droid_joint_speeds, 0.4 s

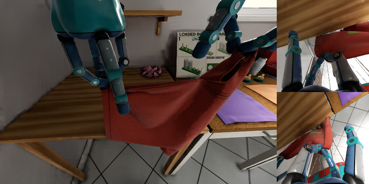R joints 92 67 -71 142 -75 84 88, 274 -193 1048, -1 1 -100, -100 -9 1, 0, tips 0 -9 122, 75 0 122, 0 1 117, -75 0 122. L joints 91 27 -76 113 -89 86 33, 320 11 987, 0 0 -100, 34 -94 0, 0, tips 0 8 121, 83 0 119, 0 -4 118, -75 0 122. Torso joints 470. Base. Head -11 37. Camera 162 -17 1077, 78 -16 -61, -20 -98 0

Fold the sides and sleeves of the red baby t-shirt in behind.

[-0.13, -0.14, -0.21, -0.02, -0.33, -0.09, 0.00, 1.00, 0.000, 0.000, 0.000, 0.000, 0.000, 0.000, 0.000, 0.000, 0.000, 0.000, 0.000, 0.000, -0.15, -0.01, -0.15, 0.01, -0.19, -0.10, 0.06, 1.00, 0.000, 0.000, 0.000, 0.000, 0.000, 0.000, 0.000, 0.000, 0.000, 0.000, 0.000, 0.000, 0.000, 0.000, 0.000, 0.000, 0.00, 0.00]
